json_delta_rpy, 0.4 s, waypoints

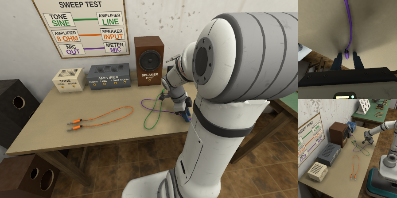R 343 -153 836, -27 -41 -87, 83 -56 0, 31. Base. Camera 4 131 1331, 71 -17 -68, -23 -97 0

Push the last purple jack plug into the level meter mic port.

{"arm": {"position": {"x": 0.1, "y": 0.0, "z": -0.2}, "grip": 0.01}, "base": {"forward": -0.1, "left": 0.0, "turn_left": 0.0}}
